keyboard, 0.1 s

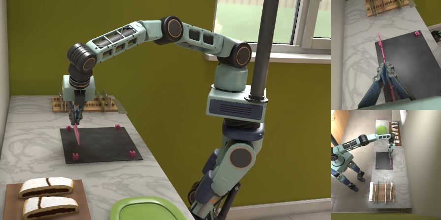R -271 471 1329, -16 86 48, 95 0 30, 2. Camera 567, 2 30 95, 100 -8 0

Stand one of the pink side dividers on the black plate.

> f4 s2 x2
